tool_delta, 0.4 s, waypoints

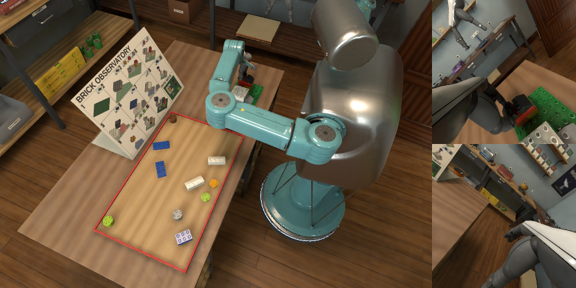R 289 684 1142, 0 100 0, -82 0 57, 96, tips 15 -12 123, 21 106 124, 4 106 125. L 127 816 907, 0 100 0, -40 0 -92, 15, tips 15 -25 124, 16 -66 125, 7 -45 63. Base. Camera 888, 1 83 55, 100 -1 0

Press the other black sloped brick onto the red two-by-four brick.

R500500500500500500500 L503500501500500501485t501481495i502517495m500500500 B500500500
